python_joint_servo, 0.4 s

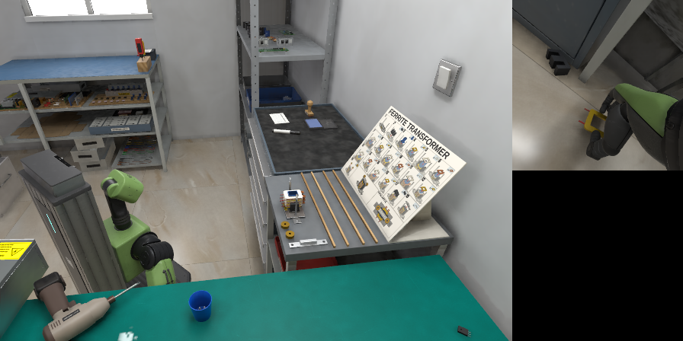R joints -29 40 104 -56 66, 312 -426 24, -5 -4 -100, 75 -67 -1, 23, tips 16 20 107, 16 73 108, 6 44 66, -10 36 63. Torso joints 27. Base. Camera -349 -1023 1519, 65 54 -54, 63 -77 -1
arm.servo_j([-0.501, 0.699, 1.823, -0.983, 1.161])
arm.gripper.move(0.023)
arm.move_thumb(0.016, 0.020, 0.107)
arm.move_index(0.016, 0.073, 0.108)
arm.move_middle(0.006, 0.044, 0.066)
arm.move_ring(-0.010, 0.036, 0.063)
torso.move(0.027)
base.move(0.000, 0.000, 0.000)

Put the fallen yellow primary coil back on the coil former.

arm.servo_j([-0.558, 0.717, 1.871, -0.950, 1.143])
arm.gripper.move(0.008)
arm.move_thumb(0.016, 0.023, 0.105)
arm.move_index(0.017, 0.071, 0.107)
arm.move_middle(0.006, 0.044, 0.067)
